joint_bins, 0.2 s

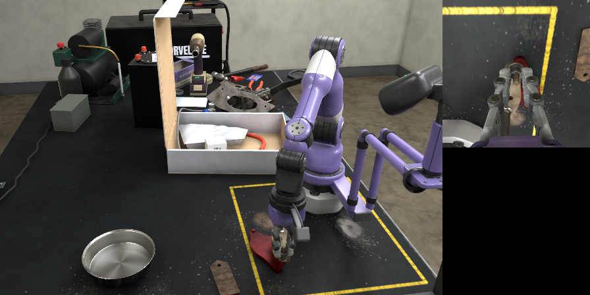R joints -56 19 111 0 50 144, 168 253 68, 0 0 -100, 100 5 0, 13. Camera 385 883 658, -12 -87 -48, -99 14 0

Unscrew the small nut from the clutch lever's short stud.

128 128 128 129 128 36 33
